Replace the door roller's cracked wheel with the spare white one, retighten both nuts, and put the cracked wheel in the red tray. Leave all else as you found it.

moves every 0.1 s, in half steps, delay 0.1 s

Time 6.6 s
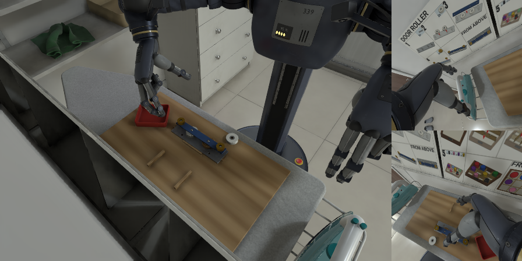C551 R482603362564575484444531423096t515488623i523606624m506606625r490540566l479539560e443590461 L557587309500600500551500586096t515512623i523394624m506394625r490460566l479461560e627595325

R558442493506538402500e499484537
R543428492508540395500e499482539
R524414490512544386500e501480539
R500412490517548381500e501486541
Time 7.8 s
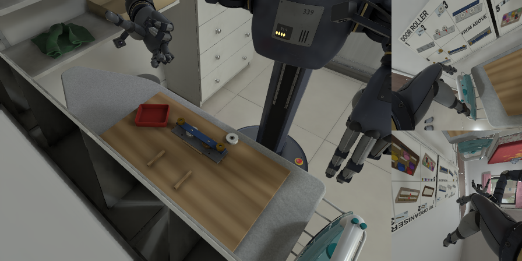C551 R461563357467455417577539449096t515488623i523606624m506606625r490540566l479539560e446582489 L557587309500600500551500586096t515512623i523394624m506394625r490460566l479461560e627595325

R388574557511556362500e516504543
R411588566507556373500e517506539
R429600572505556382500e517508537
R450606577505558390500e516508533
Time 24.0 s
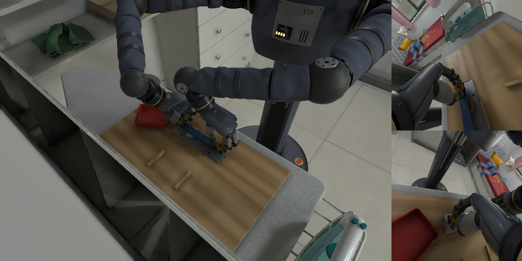C551 R478651384500600501598500521020t515529624i524563625m506564625r490542556l478542551e444584451 L509651357500600500417500556020t515471624i524436625m506436625r490457556l478458551e562587349

R500500502500602502500t501497500i500504500m500503500 L502500501500602502500t500503500i500497500m500497500e544514459
R500498502498604500500t501496500i500504500m500504500 L502500501500604500500t500504500i500496500m500496500e550518458
R500498500498598500500t500497500i500504500r500500501l500500501 L502500501498596500500t500505500i500494500m500496500r500501502l500501501
R500500500498590500500t500498500i500503500m500503500r500500503l500499504 L500500500498588500500t500503500m500497500r500502506l501502505e549472462
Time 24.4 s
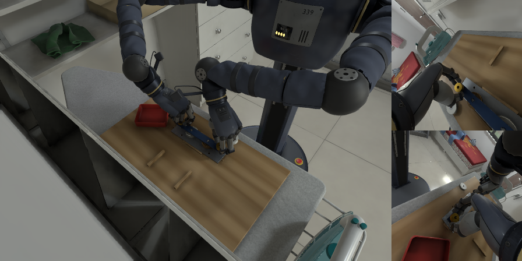C551 R478651384500600501591501459026t515526624i524567625m506568625r490542556l478542551e443582465 L510651357500600501467500594026t515474624i524434625m506433624r490457556l478458551e570590343

R500500502500582500500t500498500i500502500r500499503l500499503 L500498500500580500500m500498501r500502504l500502504
R502500501500574500500i500502500r500498507l501498505e505488538 L502498500500574500500r500503504l501502506
R502500501500568500500r500499505l500500503 L502500500500570500500r500502504e554492467
R504500499500568500500l500500503e501516520 L501500498500568500500l501500504
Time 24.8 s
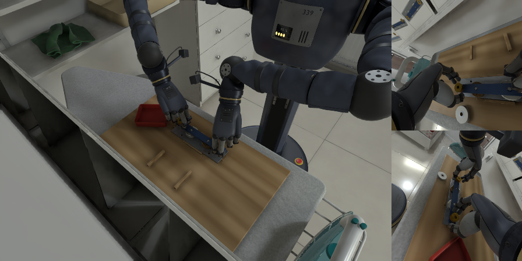C551 R478652384500600501551501414032t515523624i524570625m506570625r490541560l478540555e444581476 L509651357500600500527500596033t515477624i524429625m507429625r490460561l478461556e580585335

R502500500500570500500m500501501r500500502l500500502 L501500498502568500500l500500502
R498500500498570500500r500500502e499526502 L502500500502568500500r500499502
R500498498499574502500 L502500500500572502500e559486478
R500500498500584502500r500500501l501500501 L502500500500582502500
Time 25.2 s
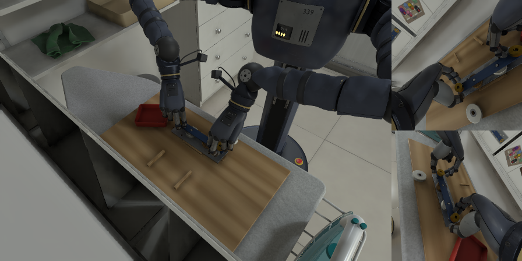C551 R479652384500600501497501400033t515523624i524571625m506571626r490541565l478540558e444585478 L510652357501600500575500566033t515477624i524429625m507429625r490460565l478461559e595582329

R501498496498588500500 L501500498502586500500
R501500498498582500500l501499501 L501502498502580500500
R500500498500576502500 L500500498502574500500
R498502500502570501500 L500500498502570500500e512474499
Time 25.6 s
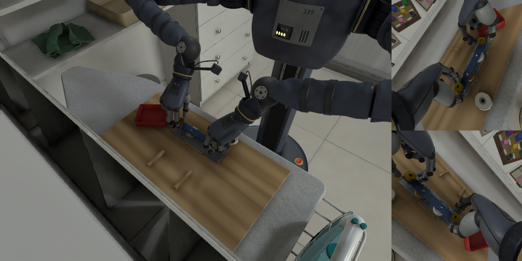C551 R479651384500600499446500416033t515523624i524571625m506571626r490540566l479539559e443587468 L510652357501600500598499519033t515477624i524429625m507429625r490460566l478461559e603579327

R500500500502566500500 L497498497502564501500
R500500500502562500500 L497498497500558502500
R500500500502560501500 L500500498500558500500e503544497
R500502500502564501500e514504427 L500500500500564500500e502588500
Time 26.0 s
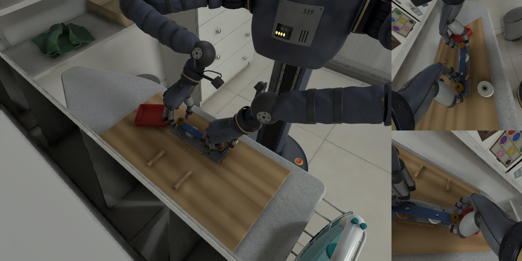C551 R479651384500600499410500456033t515523624i524571625m506571626r490540566l479539560e444592450 L510651357500600500594499467033t515477624i524429625m507429625r490460566l478461559e604580326

R502502500502574500500e517478422 L500500500500576500500e489608505
R501498498502582500500e525454414 L501500498500584500500
R502502500504592499500 L502504500502594500500
R498498500502594501500 L498498500500594502500
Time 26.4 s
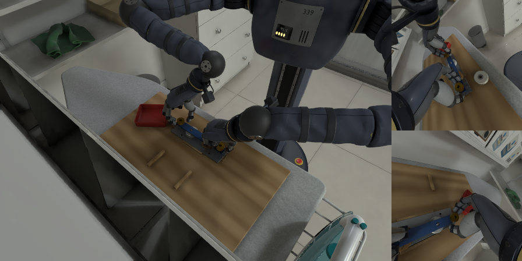C551 R479652384501600499400501502033t515523624i524571625m506571626r490540566l479539560e447587437 L510652357501600500568499427033t515477624i524429625m507429625r490460566l478461559e601594327

R498500500502562501500e523434449 L497500503500562502500e457512518
R498500500500524500500 L497500503500524500500
hold
hold
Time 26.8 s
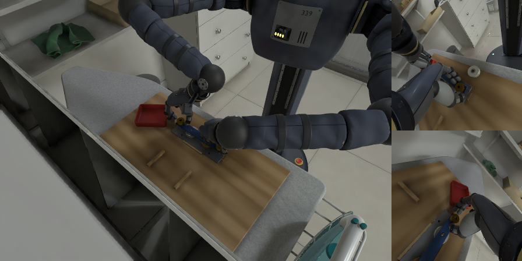C551 R478652383499600500411500546033t515523624i524571625m506571626r490540566l479539560e452579428 L509652357500600501529501404033t515477624i524429625m507429625r490460566l478461559e591598331

hold
hold
R498500499
L500500498
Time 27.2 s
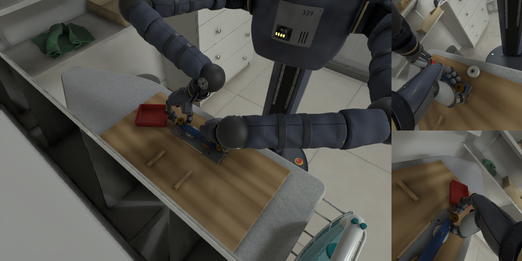C551 R478652384500600500411500546033t515523624i524571625m506571626r490540566l479539560e452579428 L509652357500600501529501404033t515477624i524429625m507429625r490460566l478461559e591598331

R500500500 L500500498498500500500
hold
hold
R500500500500498500500t500507501i500493501m500494500e501490498 L500500500500498500500t500493501i500505500m500505500
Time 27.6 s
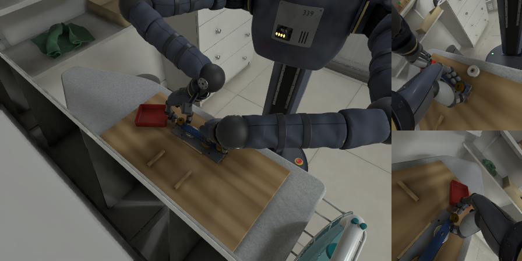C551 R478652384500600500411500545033t515523624i524571625m506571626r490540566l479539560e452579428 L509652357500600500529500404033t515477624i524429625m507429625r490460566l478461559e591598331

R500500500500496500500t500509501i500490501e505484495 L500500502500496500500t500491501
R502498500500494500500t500504500i500495500m500494499e505482495 L502500501500496500500t500496500i500505500m500505500
Ri500498499m500499499e503486497 L502500500500496500500t500496500i500505500m500505500
R498498500500494500500t500505498i499497499m500498499r500500499l500500499 L498500500500494500500t501496499i500501500m500501500
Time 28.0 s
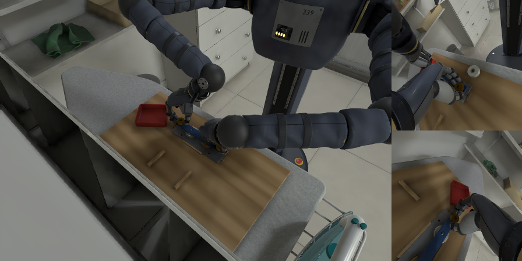C551 R479652383500600500410500543021t515528625i524564626m506566625r490540566l479539560e452577427 L509652357500600500531500405023t514471625i524434625m506434625r490460566l478461559e592597331

R498500500500484500500t500509498i499495499m500496499r500500497l500500497 L498500500500484500500t501491498i499503499m500502499r500500499l501500499
R500500502500452500500t500506498i499497499m500498499 L500500500500452500500t501487496i499505498m500504498r500500497l501500497
R500500502500418500500t500507498i500497499r500500497l501500497e486480538 L502500501500418500500t501487496i499506498
R501498504500410500500t500508498m500498499r500500497l501501497e478486556 L503498503500410500500t501490498r500500497l501500497
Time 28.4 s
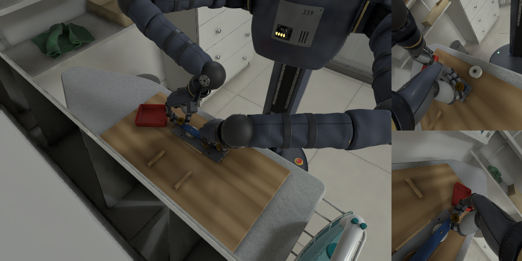C551 R478652383500600500404500527019t516529624i523563625m506564625r490540563l479539557e451575429 L509652356500600500547500412019t514469624i524435625m507436625r490460564l479461558e596597329

R501498504500416500500t500509498i500496499m500497499 L501498504500416502500t502490498r500500497l501499497e543450484
R499500502500422500500t500511497i499494498m500496499r500500497l500500498 L499498502500422502500t503488497i499507498m499505498
R499500502500428500500t499512497i499493498m500495499l500500498 L499498502502428500500i499506499r500500497l500500498
R499498502500430500500r500501497l500500498 L499500502502432500500t504487496l500500498
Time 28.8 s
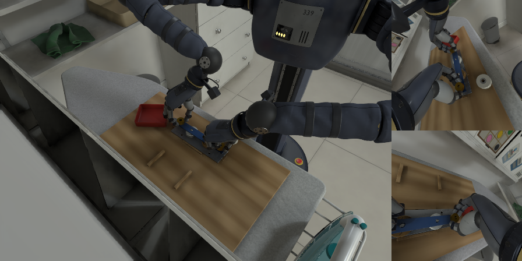C551 R479652383500600501406500466019t516530624i524563625m506564624r490540560l479540554e447572441 L510652356500600499590500456018t513469624i524435625m506437625r490460561l479460555e606588326

R499500502500430498500m500495498l500501498 L499500502500430500500t504485495i499507498r500499497l500500498e510542500
R499500502498424499500e485524602 L499500502500424500500l500499498
R497500503498418499500t499512496r500501499l500501499 L497500503500416500500t505485495e483548506
R497500503498416499500 L495498503498414500500t506486496r499499499l500499499
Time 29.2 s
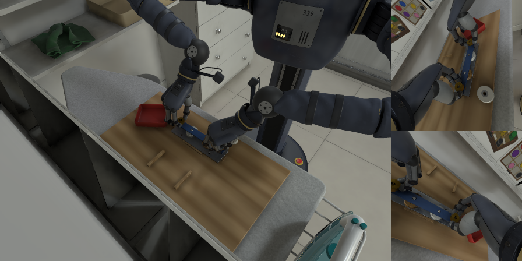C551 R479652384500600501436501423018t516530624i524563625m506564625r490541557l479540552e444574459 L510652357500600501600500506017t512468624i524435625m506438624r491459557l479460552e607591326

R497500503500416500500 L495498503498414500500
R496500501500420500500t500512497r499501499l500501499 L494498501500418500500
R496500501500430498500 L497498503500428498500r500498499l500499499e438512523
R496500501500438498500 L497498503500436498500
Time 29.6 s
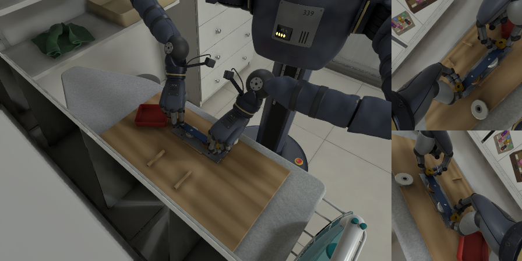C551 R479652384499600501498501400018t516530624i524563625m506564625r490542556l478542551e444575475 L510652357499600501574500567017t512469624i524436625m506438624r490459556l478459551e596598330

R496500501500442498500 L495500503500442498500
R496500501500444498500e500502500 L494500501500442498500
R496500499500444498500e498524499 L494498501500442498500t507485496e447512529
R496500499500442498500e494536493 L495498503500440498500e445494527
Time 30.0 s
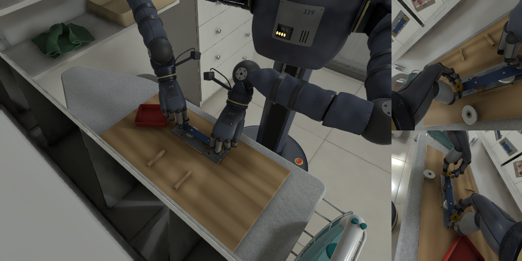C551 R479651384499600501539501408018t516530624i524563625m506564625r490542556l478542551e444575475 L510652357499600501539500592017t512469624i524436625m506438624r490457556l478458550e585601334

R496500499500440498500e494538485 L494500501500438498500e446474525
R496500499500426498500e495544470 L496500501500426498500e434458534
R496500499500410498500 L496498499500410498500e432476543
R498500499500400498500 L493500497500398498500e437480546
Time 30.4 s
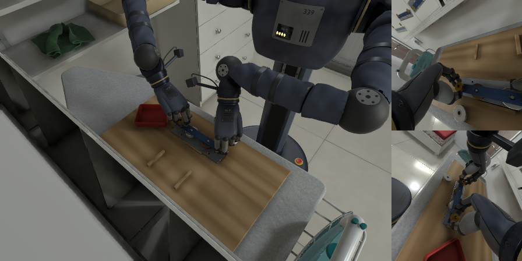C551 R478651384499600500573501432018t516531624i524563625m507565625r490542556l478542551e443581472 L510652357499600500499500600017t513468624i524435625m505438624r490457556l478458550e577596339

R497500497502396500500 L495500497501394498500e437466548
R499500496502394500500 L497498497501394498500e448460543
R499500496501396498500 L497498497500396498500t508485496i498508498e454470542
R500500498501430498500 L497498497500428498500
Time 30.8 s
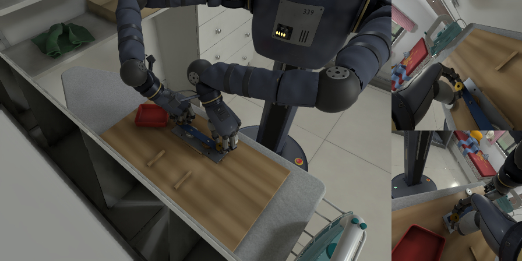C551 R478651384500600500600500510018t516531624i524563625m506565625r490542556l478542551e444584450 L509651357499600500425500566017t513468624i524435625m505438624r490457556l478458550e562588350

R500500498502470500500 L499498496502468500500e486492511
L499500496502492500500
L499500496
hold
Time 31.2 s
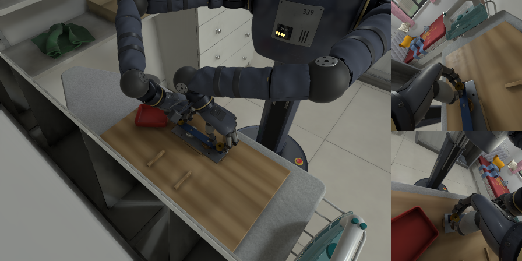C551 R478651384500600500595500532018t516531624i524563625m506565625r490542556l478542551e445584447 L509651357499600500412499547017t514468624i523435625m505437624r490457556l478458550e561587351

hold
hold
R501500496
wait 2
R501500498500506500500t500509497i499494498 L501500496501504498500t505488497i499508498m501503500
R501500498500518500500t500504499i499497499m500498499 L501500496501516498500t502495499i499503499m500501500
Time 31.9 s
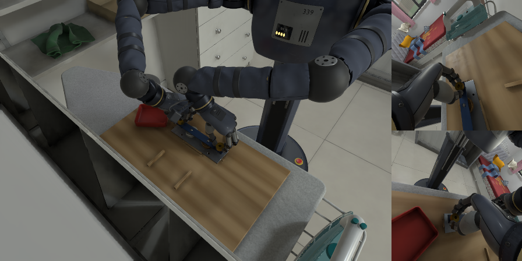C551 R478651384500600500595500531018t516531624i524563625m507565625r490542556l478542551e445584446 L509651357499600500412500547017t514468624i523434625m505437624r490457556l478458550e561587351

R500502498500552500500t500499500i500501500m500501500 L501502496502552500500t500501500i500499500m500499500e518508481
R500502498500586502500t500499500i500502500m500502500 L501502496500586500500t500502500i500498500m500498500e533516467
R500500498500602502500t500497500i500503500m500503500 L500500498500602500500t500503500i500497500m500497500e540514462
R500500500498604500500t500496500i500504500m500504500 L500500500500604498500t501503500i500496500m500496500e550516458
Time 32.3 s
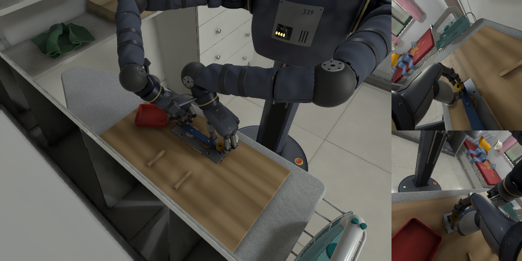C551 R478651383499600501599501486022t516529624i525566625m507566625r490542556l478542551e443583460 L509651357499600500441500581022t514471625i523433625m506435625r490457556l478458550e567589345

R500500502498598499500t500495500i500505500r500500503l500499503 L502500501500598498500t500507500i500496500m500494500r500502504l500501503
R500498502498592500500t500496500r500499504 L502498501500590500500t501506500i500498500r500501504e549472462
R502498501500582500500i499502500m500501500r501497504l501498506 L502500501500582500500m501498500r500502507l501502506
R502500501500574500500r500499505l501499503 L502500500500574500500t501501500l500501503
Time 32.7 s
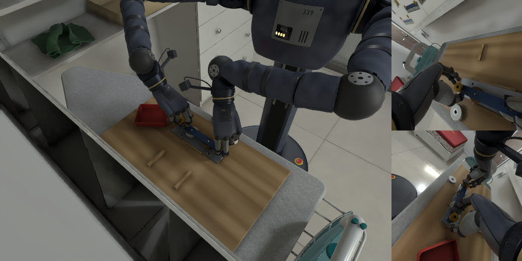C551 R478651384499600501567501426032t515524624i524571625m507570625r490542559l478541553e443582475 L509651357500600500507500600034t515477625i523429625m505429625r490458559l478459553e577586337

R502502500500570500500r500499505l500500503 L501500498500568500500r500501505
R502500500500568500500r500501503l500500502 L501500498500566500500r500500502l500500502
R502500500500568500500r500500502 L502500500500568500500r500500502
R500500500500568500500r500500502l500500501 L502500500502568500500
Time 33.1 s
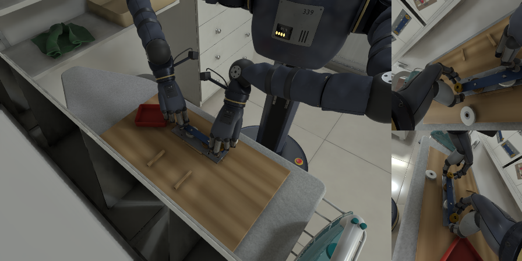C551 R478652384500600501528501404032t515523624i523571625m507570625r490540564l478540557e444581478 L509652357500600499550500587034t515478625i523429625m506429625r490460565l478460556e585583333

R500500500500572500500l500500501 L502500500502572500500l501500502
R500498498499582502500 L500500498502580501500e561486479
R500498498499588502500 L500500498500584502500
R501498498498584500500 L501500498500580500500
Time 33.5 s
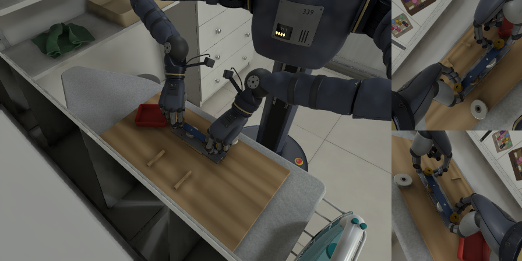C551 R478652384500600501475501403032t515523624i523571625m507570625r490540566l478540559e443584475 L509652357501600500588500548034t515478625i523429625m506429625r490460566l479460559e598581328

R500500498500576500500l501499501 L501500498502574500500l500501500
R500502498502570501500 L500500498502570500500
R500502500502566501500 L500500498502564500500
R500500500502562501500e509506424 L498498499502560501500
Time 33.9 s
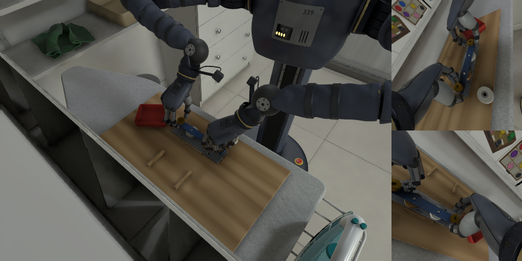C551 R479651383500600499423500437033t515523624i523571625m507570625r490540566l479539560e443587456 L510652357501600499599499488034t515478625i523429625m506429625r490460566l479461559e604576327

R500500500502560500500 L498500499500560502500e505550495
R500500500502566500500 L500500498500566500500e500586498
R502502500502576500500e520500421 L502502500500576500500e487606507
R502504500502584500500e525474414 L500502500500586500500
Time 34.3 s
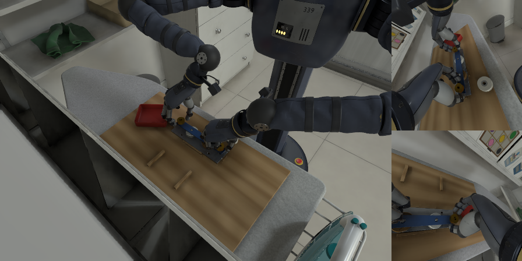C551 R479651384501600499402500479033t515523624i523571625m507570625r490540566l479539560e446588441 L509652357501600500583499445034t515478625i523429625m506429625r490460566l479461559e603592327

R500498498502594501500 L500498498500596500500
R498498500502592501500 L500498500500592500500
R499500502502558500500e524436453 L499500502500558500500e457510518
L499500502500522500500
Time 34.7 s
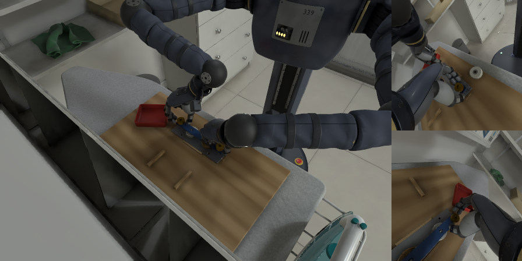C551 R479652383500600500409500541033t515523624i523571625m507570625r490540566l479539560e451582428 L509651357500600501534501406034t515478625i523429625m506429625r490460566l479461559e592598331

R500494500
R504500501502500500500
L498500500
Rt500504500i500495500m500496500 Lt500494500i500505500m500504500
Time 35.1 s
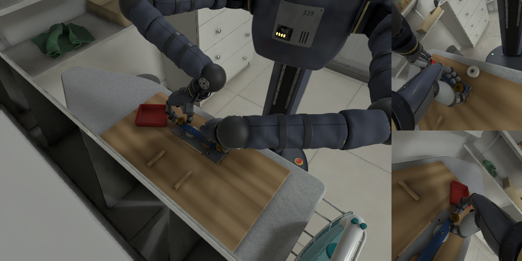C551 R479651383500600500411500545033t515523624i523571625m507570625r490540566l479539560e452578427 L510651357500600501530501405034t515478625i523429625m506429625r490460566l479461559e591598331

R500500500500498500500e500490500 L498500500500498500500
R502498500500496500500t500504500i500495500m500496500e500482500 L502500500500496500500t500494500i500505500m500504501
R502498500500494500500t499503500i500495500m500496500e503480497 L502500500498494500500t500499500i500506500m500504501
R500500500500494500500t499503500i500496500m500496500e502482500 L500500500498494500500m500505500
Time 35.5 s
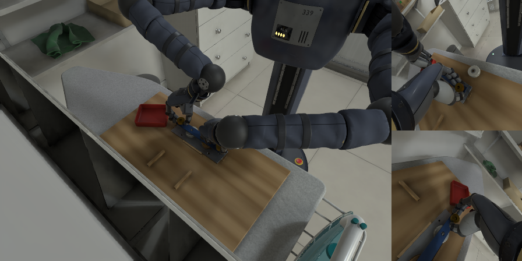C551 R479651383500600500410500544024t516527624i523566625m507567625r490540566l479539560e452576427 L509651357500600500531500405025t515473625i523434626m506433625r490460566l479461559e591598331

R500500500500494500500t500503500i500497500m500499500 L500500500500494500500t500496499i500501500m500501499
R500500500500484500500t500501500 L500500500500482500500t501489497i500502498m500502498r500500498l500499499
R500500500500448500500t501506498i500497499m499497499r500500498l500500499 L500500500500448500500t501484496i499505498m500504498r500500497l501500497
R500500502500416500500t501511497i499495498m499495498r500500497l500500497 L502498500500418500500m500505498r500500497l501499497
